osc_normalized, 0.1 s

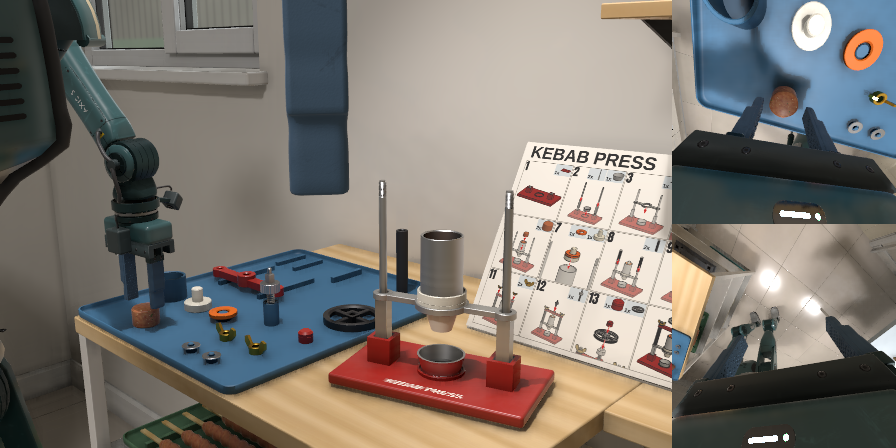R 378 -325 383, 0 0 -100, 0 -100 0, 110. L 109 447 51, 0 0 -100, 74 -67 0, 56. Base. Camera 376 -652 425, 3 97 -24, 100 -3 -2

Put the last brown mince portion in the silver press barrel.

[0.000, 0.000, 0.000, 0.000, 0.000, 0.000, -1.00, -0.005, 0.000, -0.039, -0.009, 0.010, -0.001, -0.01, 0.000, 0.000, 0.000]
